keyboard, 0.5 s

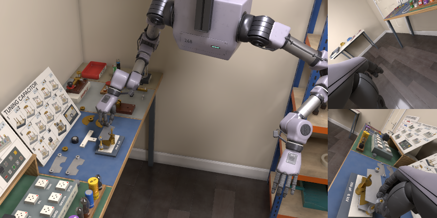R -223 1063 1449, 0 100 -9, -59 -7 -80, 10, tips 15 32 124, 21 57 125, 5 58 125, -12 42 56, -28 39 51. L 487 1031 1057, 0 100 0, 43 0 90, 96, tips 15 12 123, 26 -105 124, 5 -106 125, -16 -106 122, -40 -102 103. Base. Camera 1158, 2 56 83, 100 -4 0

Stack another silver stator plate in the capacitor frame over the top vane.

R> f12 s1 x10
